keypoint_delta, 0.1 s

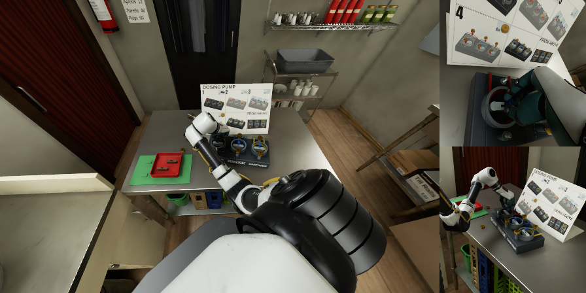R -8 576 534, 0 100 0, 59 0 81, 4, tips 15 35 124, 24 54 125, 6 53 125, -10 43 56, -22 42 51. Base. Head -40 50. Camera 682, 0 77 64, 100 0 0

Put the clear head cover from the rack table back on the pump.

R500503500503499503497499496t502510496i499494498m500495498r500500500l501499501 B500500500
